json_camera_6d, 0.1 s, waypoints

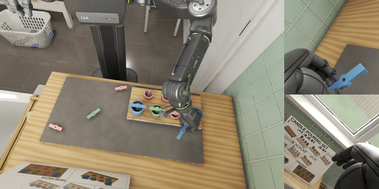R -204 -191 326, -11 57 82, -20 79 -58, 81, tips 13 -10 103, 18 89 104, 3 90 105, -11 90 102, -24 88 86. L 172 130 654, -5 48 87, -83 -51 23, 9, tips 12 -29 104, 20 -51 105, 6 -51 105, -8 -34 49, -18 -34 44. Base. Camera 713, 6 -48 -87
{"right": {"position": [-0.204, -0.191, 0.326], "rotation": [0.974, 0.226, -0.023, -0.198, 0.792, -0.578], "gripper": 0.081, "thumb": [0.013, -0.010, 0.103], "index": [0.018, 0.089, 0.104], "middle": [0.003, 0.090, 0.105], "ring": [-0.011, 0.090, 0.102], "little": [-0.024, 0.088, 0.086]}, "left": {"position": [0.172, 0.130, 0.654], "rotation": [-0.562, 0.708, -0.428, -0.825, -0.514, 0.234], "gripper": 0.009, "thumb": [0.012, -0.029, 0.104], "index": [0.020, -0.051, 0.105], "middle": [0.006, -0.051, 0.105], "ring": [-0.008, -0.034, 0.049], "little": [-0.018, -0.034, 0.044]}, "base": [0.000, 0.000, 0.000]}

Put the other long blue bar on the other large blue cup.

{"right": {"position": [-0.204, -0.190, 0.326], "rotation": [0.975, 0.222, -0.020, -0.192, 0.792, -0.579], "gripper": 0.081, "thumb": [0.013, -0.010, 0.103], "index": [0.018, 0.089, 0.104], "middle": [0.003, 0.089, 0.105], "ring": [-0.011, 0.090, 0.102], "little": [-0.024, 0.088, 0.086]}, "left": {"position": [0.197, 0.105, 0.644], "rotation": [-0.825, 0.469, -0.315, -0.562, -0.738, 0.374], "gripper": 0.000, "thumb": [0.013, -0.038, 0.101], "index": [0.019, -0.047, 0.104], "middle": [0.005, -0.048, 0.104], "ring": [-0.009, -0.035, 0.048], "little": [-0.018, -0.035, 0.043]}, "base": [0.000, 0.000, 0.000]}
